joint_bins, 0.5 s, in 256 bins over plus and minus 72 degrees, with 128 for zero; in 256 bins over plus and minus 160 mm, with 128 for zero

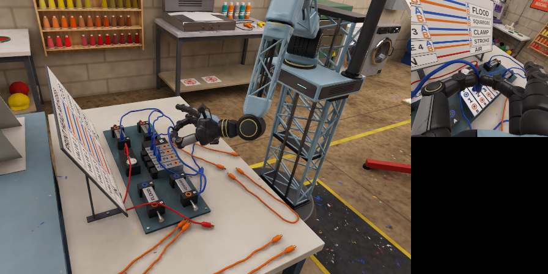R joints -31 53 1 105 87 -71 54, 789 148 209, 64 -70 -31, -68 -71 21, 2, tips 0 -15 158, 30 102 174, 0 9 160, -30 120 161. Torso joints 640. Base. Camera 1156 931 746, -46 -71 -54, -87 49 8

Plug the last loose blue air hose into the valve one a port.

128 148 124 115 122 121 154 0 128 128 128 128 128 128 128 128 128 128 128 128 128 128 128 128
